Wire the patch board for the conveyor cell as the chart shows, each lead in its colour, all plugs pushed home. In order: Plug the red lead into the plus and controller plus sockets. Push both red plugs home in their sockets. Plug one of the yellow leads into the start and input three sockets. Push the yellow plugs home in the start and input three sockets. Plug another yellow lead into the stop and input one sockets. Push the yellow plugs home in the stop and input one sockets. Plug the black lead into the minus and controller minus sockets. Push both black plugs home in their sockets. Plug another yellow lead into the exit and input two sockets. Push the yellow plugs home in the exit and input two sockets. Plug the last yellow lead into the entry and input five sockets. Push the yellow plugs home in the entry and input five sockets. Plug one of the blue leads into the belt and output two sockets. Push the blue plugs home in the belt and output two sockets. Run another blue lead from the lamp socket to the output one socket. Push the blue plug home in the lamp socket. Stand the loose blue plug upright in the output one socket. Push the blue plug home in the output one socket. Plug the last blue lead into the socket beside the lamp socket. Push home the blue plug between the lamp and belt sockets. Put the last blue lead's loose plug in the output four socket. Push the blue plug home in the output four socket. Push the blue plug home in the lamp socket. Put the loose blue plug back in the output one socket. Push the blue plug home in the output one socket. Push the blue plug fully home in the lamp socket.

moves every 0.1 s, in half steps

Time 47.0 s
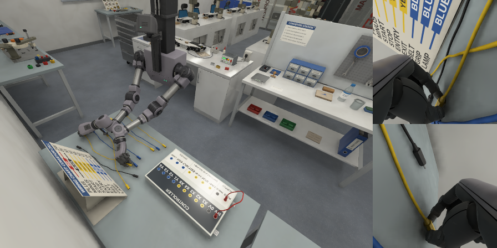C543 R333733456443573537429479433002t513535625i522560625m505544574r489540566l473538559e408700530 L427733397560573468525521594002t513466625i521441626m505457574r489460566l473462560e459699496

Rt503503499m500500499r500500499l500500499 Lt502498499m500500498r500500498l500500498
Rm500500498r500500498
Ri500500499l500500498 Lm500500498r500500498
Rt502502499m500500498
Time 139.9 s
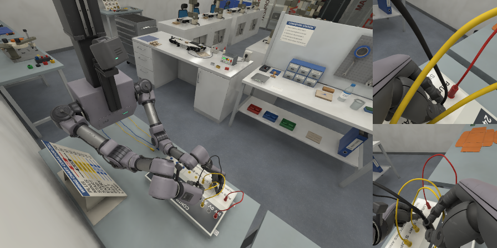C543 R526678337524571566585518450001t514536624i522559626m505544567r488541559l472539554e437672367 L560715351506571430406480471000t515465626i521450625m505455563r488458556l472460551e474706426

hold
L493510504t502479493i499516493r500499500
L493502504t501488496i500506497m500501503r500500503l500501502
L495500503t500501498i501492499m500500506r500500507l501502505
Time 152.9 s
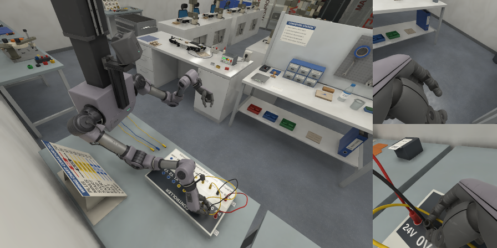C543 R543718327573569495475519405001t514535624i522559625m505544569r488542559l473538555e448709390 L551670475512572432409480463011t515472624i522435626m505456574r489460566l473463560e489701528

Rt502492501i501506501m500500506r500499506l500499505
Rt500493501i500505501m500500504r500499505l500499503
Rt499494501i500502501l500499502
Rr500500502
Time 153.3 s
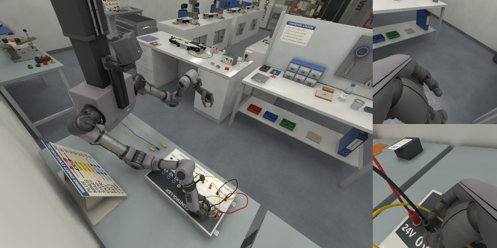C543 R543718327573569495475519405009t516530624i522564626m505544574r489540565l473537559e447710390 L551670475512572432409480463011t515472624i522435626m505456574r489460566l473463560e489701528

R501498502t499495501i500499500
R501494502t499496500
R503490501
hold
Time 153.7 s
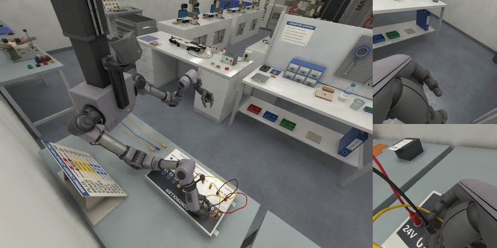C543 R543717326573569495475519405011t515528624i522563626m505544574r489540566l473538559e448709389 L551670475512572432409480463011t515472624i522435626m505456574r489460566l473463560e489701528

Rt499498500
hold
Rt499499500
Rt499500500
R500488500
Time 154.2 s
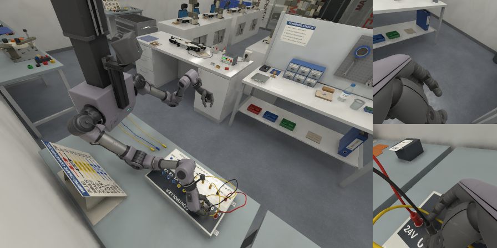C543 R543716326573569495475519405011t515528624i522563626m505544574r489540566l473538559e448709389 L551670475512572432409480463011t515472624i522435626m505456574r489460566l473463560e489701528

R502476499i500498499
R502478499t500504500i499494499
R502490499t501505500
Ri500496500
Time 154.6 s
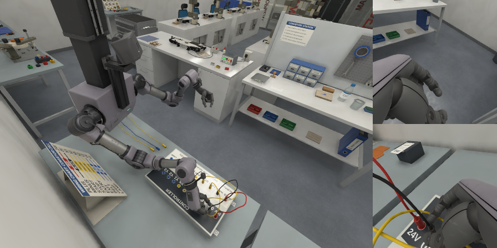C543 R544713326573568495475519405005t515532624i521558625m505544574r489540566l473538559e449708389 L551670476512572432409480463011t515472624i522435626m505456574r489460566l473463560e489701528

Rt501504500i500497500
Rt500504500i500497500
Rt500504500i500496500
Rt500504500i500496500
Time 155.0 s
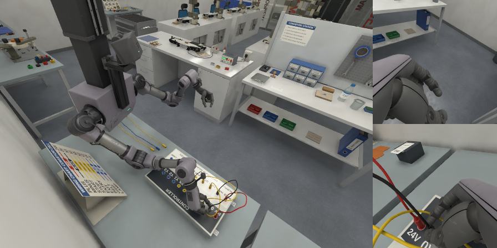C543 R544713326573568494475519405000t515536624i521555625m505544574r489540566l473538559e449708389 L551670475512572432409480463011t515472624i522435626m505456574r489460566l473463560e489701528

Rt500504500i500496500
Rt500504499i500496499
Rt500510497i499491497m500500497r500500498l500500498
Rt501513496i499488495r500500497
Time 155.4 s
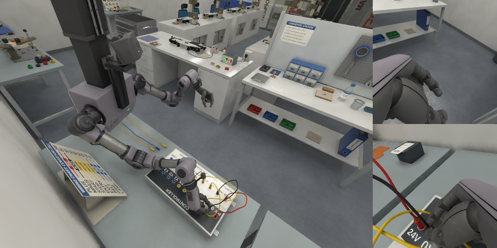C543 R544713326573568494475519405000t515537625i521554626m505544574r489540566l473538559e449708389 L551670475512572432409480463011t515472624i522435626m505456574r489460566l473463560e489701528

R500502500m500500497l500500497
R499506503m500500497r500500497
R499514506m500500497r500500497l500500498
R499518506t502514496i499488495m500500497l500500498
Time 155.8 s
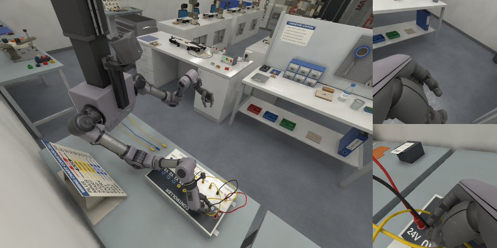C543 R544713327573568494475519405000t515537625i521553625m505544569r489541561l473538556e449708389 L551670475512572432409480463011t515472624i522435626m505456574r489460566l473463560e489701528

R498522504t502515495i499486494m500500497r500500497l500500498
R495524503m500500497l500501498
R494524506t501516494m500500497r500501497l500501498
R497524507m500500497l500501498
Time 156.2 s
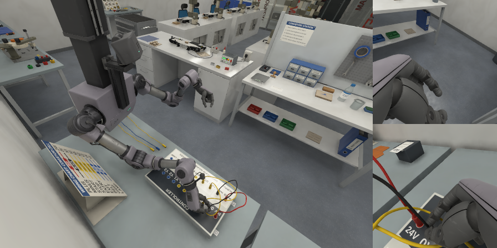C543 R543715327573568494475519405000t515537625i521553625m505544565r488541558l473538553e448709390 L551670475512572432409480463011t515472624i522435626m505456574r489460566l473463560e489701528

R501518504
R499518503m500501498r500501498l500501499
R497518499
R496518501
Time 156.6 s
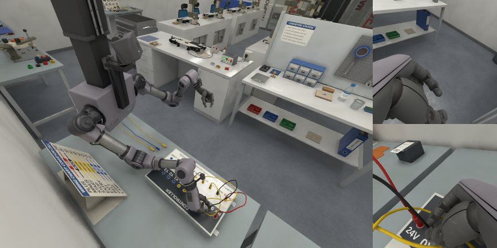C543 R544715326574568494475519405000t515537624i521552625m505545563r488542556l472539552e448709390 L551670475512572432409480463011t515472624i522435626m505456574r489460566l473463560e489701528

R494518502
R493518504
R494518506
hold
hold
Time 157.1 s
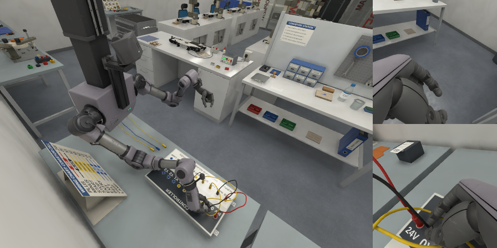C543 R544715326574567494475519405000t515537624i521553625m505545563r488542556l472539552e448709390 L551670475512572432409480463011t515472624i522435626m505456574r489460566l473463560e489701528

R494508506t501515495i499487494l500501499
R494502506t501507497i500495497m500499504r500499503l500500502
R496500505t500496500i501507500m500499508r500499505l500499504 L499500503
R495498503t500491500i501511500m500501508r500496507l501498508 L503500501
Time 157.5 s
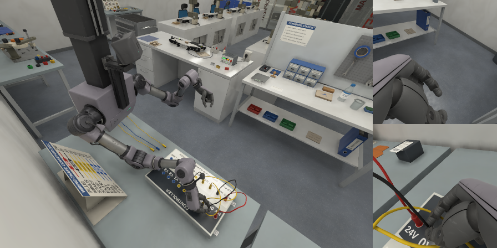C543 R543715327573568494475519405000t515537624i521555625m505544567r488541558l472539553e448709390 L551670475512572432409480463011t515472624i522435626m505456574r489460566l473463560e489701528

R492492503t499490500i501512500m500500506r500498507 L513498501501500497500
R487482502t500490500m500499505r500500506 L524496503501498494500
R478466503i500503500r500501503 L545492503503498491500
R468452502t500495500 L564492503507498488500
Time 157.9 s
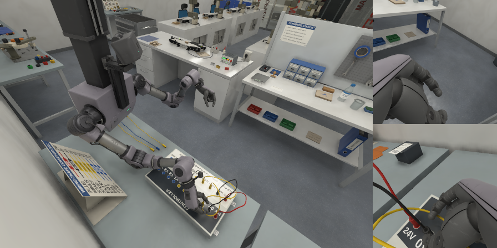C543 R540711328573568494475519405014t515526624i522566625m505543574r489540566l473538559e448710391 L556669476515573433409484463011t515472624i522435626m505456574r489460566l473463560e491701524

R465434502499498503500t500499500i500499500 L584494499510498486500
R468424500496494505500t500502500 L590498495516496487500
R480428499491486511500t500503500 L575500490517498489500
R492446498486478519500 L552504487516500492500
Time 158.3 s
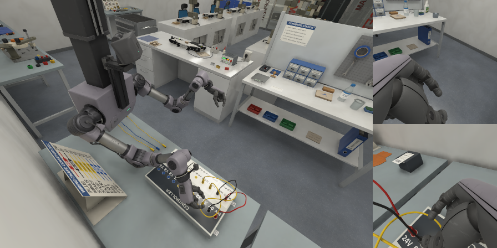C543 R534697328570571495479515403013t515527624i522565625m505543575r489540566l473538559e450708391 L573668475521577439408494461011t515472624i522435626m505456574r489460566l473463560e497700507

R497456499484474523500 L537506487516500494500
R499456498484472523500 L533506485517500496500
R503454498484472523500 L533504481517502496500
R506454498484472523500 L530504477518504498500
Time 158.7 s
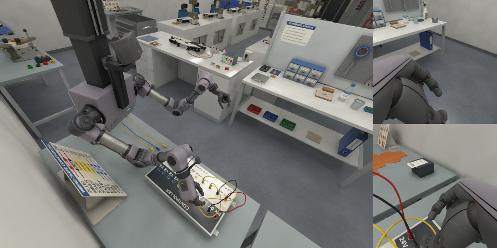C543 R533688328558581499496502400012t515528624i522565625m505543575r489540566l473538559e454702387 L581669473522582448407501462011t515472624i522435626m505456574r489460566l473463560e500697496

R507456500484472523500 L528504477519504499500
R509458499481472522500 L524504474521506498500
R511458498483472521500 L522502471521508498500
R512460499484472523500 L519502471522508500500
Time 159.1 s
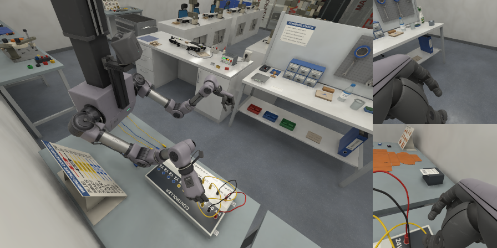C543 R534680328545589499517490402012t515528624i522565625m505543575r489540566l473538559e459696384 L586670468521589459406507467011t515472624i522435626m505456574r489460566l473463560e502693486

R514460500484472523500 L517500467524508501500
R516462499483472521500 L514498464524508501500
R516462499483472521500 L513496462524510501500
R515466497483474521500 L510496462524512501500
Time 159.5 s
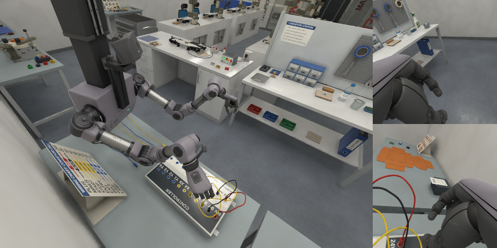C543 R537672327530595495538483409012t515528624i522565625m505543575r489540566l473538559e464688382 L589670461518595473404511475011t515472624i522435626m505456574r489460566l473463560e503688475

R516468499483472521500 L507494459527512501500
R516468499484472523500 L503492457529514500500
R516470499484472523500 L500490454529514500500
R514474500483472521500 L500486454529516500500
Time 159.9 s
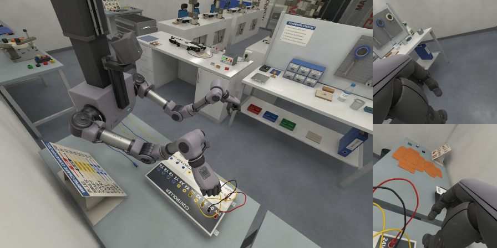C543 R539666327516598488558481421012t515528624i522565625m505543575r489540566l473538559e467679380 L590669454516598491402515487011t515472624i522435626m505456574r489460566l473463560e502682465

R513480501483472521500 L498484453530516502500
R513482501483472521500 L495482453532516500500
R510486501483472521500 L491478451532518500500
R507490500483474521500 L490478453532518500500
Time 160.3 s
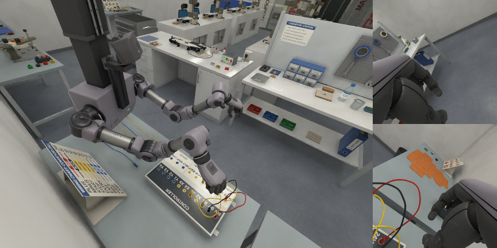C543 R542662326504597478575482436012t515528624i522565625m505543575r489540566l473538559e469674379 L589665445515598511401515502011t515472624i522435626m505456574r489460566l473463560e500675455

R506494501486478519500 L489478459529516500500
R503498501490484514500 L492482470522512500500
R500500500496490508500 L496490483512506499500
hold
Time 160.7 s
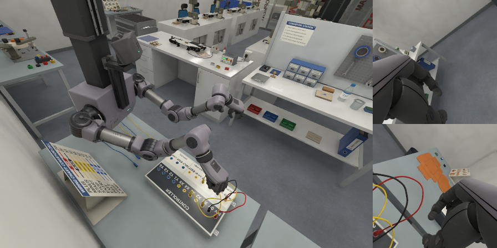C543 R542661326497595470584486447012t515528624i522565625m505543575r489540566l473538559e470671379 L587661439517596525402514513011t515472624i522435626m505456574r489460566l473463560e498670449

hold
hold
hold
B499501499
B498503496
